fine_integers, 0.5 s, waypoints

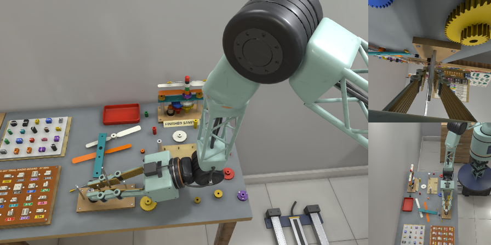R 573 -808 65, 84 -49 -25, 50 86 0, 21. Base. Camera 600 -331 879, -37 -51 -78, -81 58 1
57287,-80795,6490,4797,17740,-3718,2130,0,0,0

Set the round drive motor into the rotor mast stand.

57212,-80732,6246,4817,17809,-3717,0,-3,-6,2
